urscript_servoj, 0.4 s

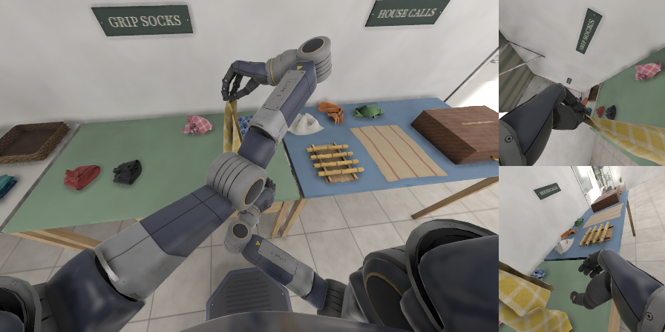R joints -4 -2 -51 101 -72 -89 155, 441 -81 958, 91 11 -40, 12 -99 -1, 44, tips 15 17 125, 21 76 125, 4 77 126, -12 77 121, -28 79 109. L joints -46 86 4 26 -79 -113 45, 572 -13 1229, -1 62 -78, -72 -55 -42, 0, tips 12 -46 123, 21 -50 126, 4 -52 126, -13 -47 122, -28 -49 109. Torso joints 639. Base. Camera 109 -10 1493, 61 -7 -79, -12 -99 0
servoj([-0.0612, -0.0369, -0.8827, 1.7592, -1.2650, -1.5617, 2.7099]) # right
rq_move(138) # right
set_thumb([0.015, 0.017, 0.125]) # right
set_index([0.021, 0.076, 0.125]) # right
set_middle([0.004, 0.077, 0.126]) # right
set_ring([-0.012, 0.077, 0.121]) # right
set_little([-0.028, 0.079, 0.109]) # right
servoj([-0.8060, 1.5027, 0.0641, 0.4586, -1.3782, -1.9761, 0.7839]) # left
rq_move(255) # left
set_thumb([0.012, -0.046, 0.123]) # left
set_index([0.021, -0.050, 0.126]) # left
set_middle([0.004, -0.052, 0.126]) # left
set_ring([-0.013, -0.047, 0.122]) # left
set_little([-0.028, -0.049, 0.109]) # left
set_torso([0.639])
set_base([0.000, 0.000, 0.0000])

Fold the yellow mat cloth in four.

servoj([-0.0613, -0.0352, -0.8815, 1.7593, -1.2598, -1.5592, 2.7054]) # right
rq_move(136) # right
set_thumb([0.015, 0.017, 0.124]) # right
set_index([0.021, 0.076, 0.126]) # right
set_middle([0.004, 0.076, 0.125]) # right
set_ring([-0.013, 0.076, 0.122]) # right
set_little([-0.027, 0.079, 0.109]) # right
servoj([-0.8062, 1.5017, 0.0642, 0.4609, -1.3774, -1.9753, 0.7825]) # left
set_thumb([0.019, -0.075, 0.108]) # left
set_index([0.019, -0.030, 0.116]) # left
set_middle([0.005, -0.041, 0.121]) # left
